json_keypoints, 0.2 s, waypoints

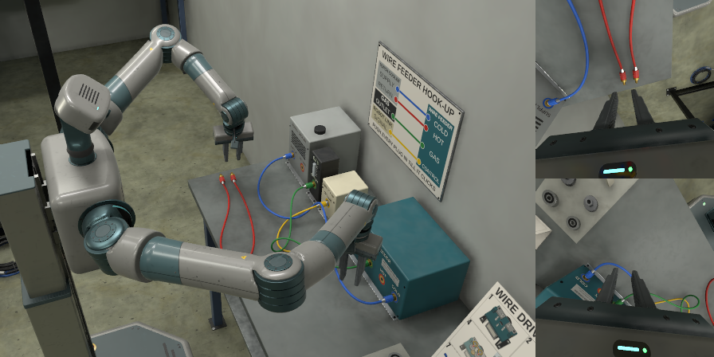R 659 -362 139, 0 0 -100, -66 76 0, 32. L 545 303 111, 5 34 -94, -99 15 0, 32. Base. Camera 51 -1278 1364, 29 72 -63, 93 -37 0
{"right": {"points": [658.9, -362.3, 258.8, 675.8, -381.9, 138.8, 642.0, -343.0, 138.7]}, "left": {"points": [539.0, 262.5, 224.1, 520.0, 307.0, 111.3, 571.0, 299.1, 111.4]}, "base": [0.0, 0.0, 0.000]}

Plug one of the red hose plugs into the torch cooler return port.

{"right": {"points": [658.5, -362.6, 258.8, 675.5, -382.5, 138.9, 641.9, -343.3, 138.8]}, "left": {"points": [539.0, 262.7, 194.2, 520.0, 307.1, 81.3, 571.0, 299.0, 81.4]}, "base": [0.2, 0.0, 0.000]}
